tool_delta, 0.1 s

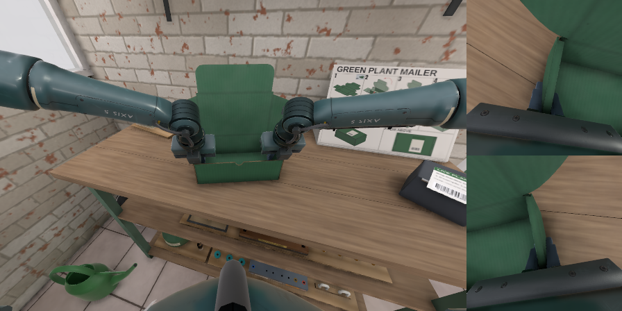R 131 322 407, -3 89 45, 100 0 7, 9. L -109 329 392, -3 91 41, 100 1 7, 9. Base. Head 0 38. Camera 352, 0 61 79, 100 0 0

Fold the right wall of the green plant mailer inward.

R486503528500495501499 L500502503500503501498 B500500500
